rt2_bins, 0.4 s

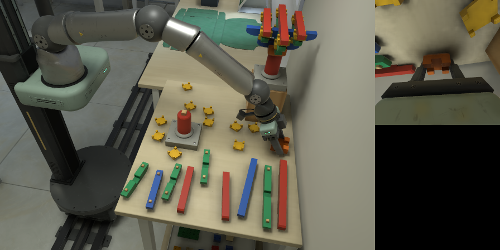R 839 -83 770, 50 -6 -87, 11 99 0, 56. Base. Camera 663 -810 1524, -14 70 -70, 98 20 1

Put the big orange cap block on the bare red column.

0 100 127 161 132 135 109 149 128 128 128
